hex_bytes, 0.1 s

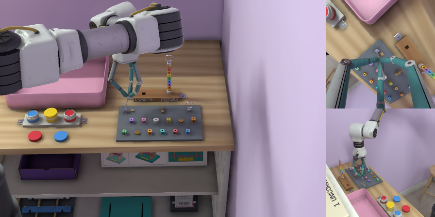R -135 1141 1383, 0 100 0, 94 0 34, 3, tips 0 -11 199, 5 3 200, -6 3 199. Base. Camera 1231, -1 66 75, 100 2 0

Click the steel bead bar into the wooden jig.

80D7CC7FA800800800FBE800800800800800800800800800800800800
